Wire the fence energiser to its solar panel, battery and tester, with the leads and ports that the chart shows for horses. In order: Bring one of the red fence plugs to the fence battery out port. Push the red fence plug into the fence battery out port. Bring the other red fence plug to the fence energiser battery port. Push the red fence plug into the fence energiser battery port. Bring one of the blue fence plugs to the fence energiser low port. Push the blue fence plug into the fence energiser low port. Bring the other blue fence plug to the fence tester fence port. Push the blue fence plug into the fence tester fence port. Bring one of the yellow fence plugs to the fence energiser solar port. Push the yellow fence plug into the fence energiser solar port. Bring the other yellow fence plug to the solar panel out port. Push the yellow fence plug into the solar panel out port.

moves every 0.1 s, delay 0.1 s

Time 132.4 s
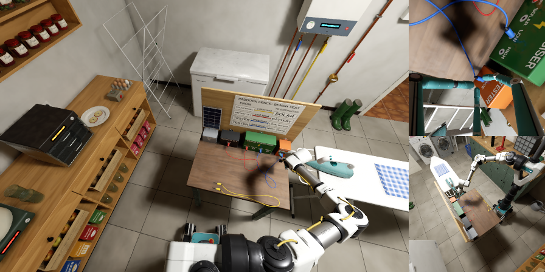C556 R647777390508590543517456588026t500487667i519511699m481511699e641680271

R440489474500478500500
R434497473500476500500
R431501473500474500500
R430503473499474500500
R429505473499473500500
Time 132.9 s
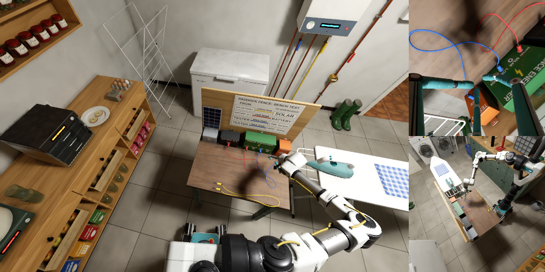C556 R625775381497590544492456589026t500487667i519511699m481511699e644677265

R430504473499473501500
R430505473500473501500e501499498
R430504472500474501500e500500501
R430504473500474501500
R429504474500474500500
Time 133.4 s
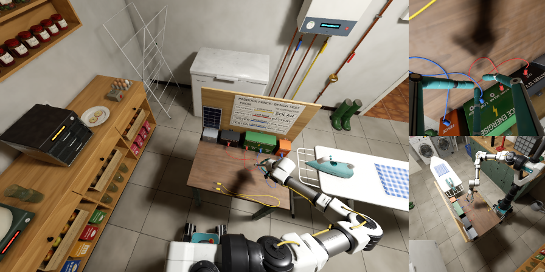C556 R595777370481590539459456580026t500487667i519511699m481511699e644677264

R429505474500474500500
R429505474500473500500
R429504474500473500500
R430504474499473500500
R429504474499474500500e489513523
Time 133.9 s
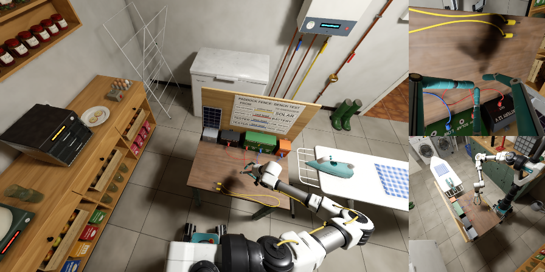C556 R568780360469590530434456561026t500487667i519511699m481511699e642682269

R430504475500474500500e487513526
R431504475500475500500
R434504476500476500500
R442503479500478501500
R452503482500482500500
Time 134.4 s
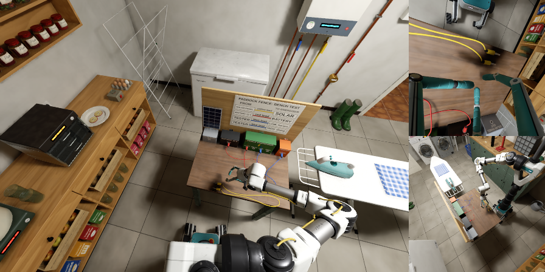C556 R545781351461590519419457539026t500487667i519511699m481511699e637687278

R464501487500487500500
R475501490500491500500
R485500494
hold
hold
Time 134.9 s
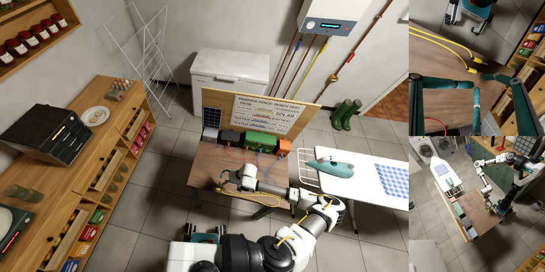C556 R533782347459590513414457527026t500487667i519511699m481511699e633691284

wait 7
R500499500
hold
hold
R499499499
hold
hold
R499502499500499500500
R498506499500498500500
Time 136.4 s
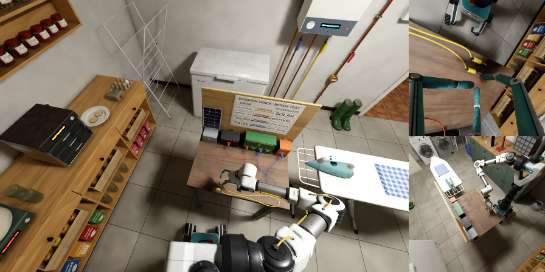C556 R533783347458590513414456526026t500487667i519511699m481511699e633691284

R498514500500497500500
R498521500500495500500
R498529501500494500500
R497533501500493500500
R498532501
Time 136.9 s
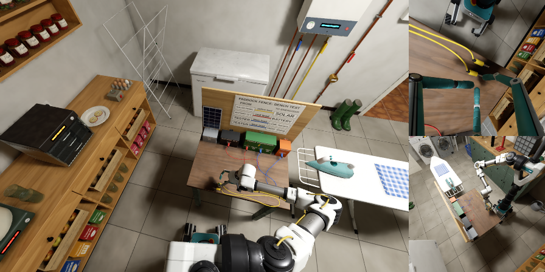C556 R533788347458590511413456523026t500487667i519511699m481511699e631693286

R498528500500497500500
R499521499
R499515499
hold
hold
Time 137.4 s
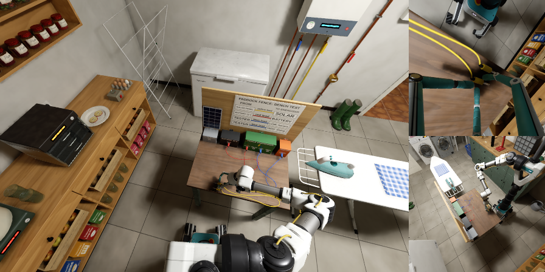C556 R532799347457590509412456519026t500487667i519511699m481511699e628698287

hold
hold
hold
R499499499i489493500m512493500
hold
hold
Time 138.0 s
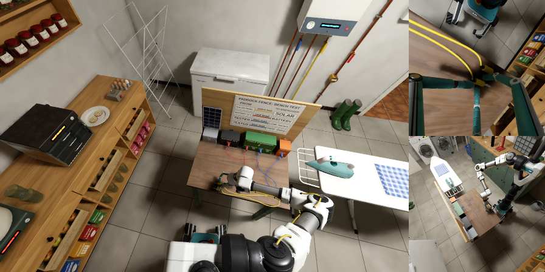C556 R532800347457590509412456519017t500487667i514508699m486508700e628698287

Ri493496499m507496499
Ri488495498m511495498
Ri484493497m514493497
Ri481493496m518493495
Ri478492493m521493493
Ri476493490m523493490
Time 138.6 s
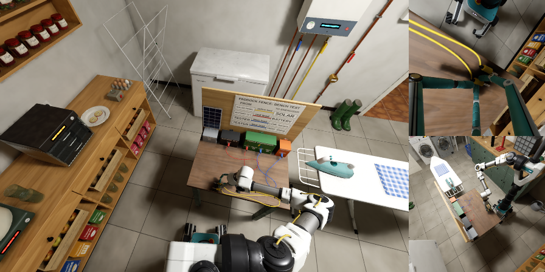C556 R532799347457590509412456519012t500487667i511504702m489504701e628698287

hold
hold
hold
hold
R500498499
R500494499
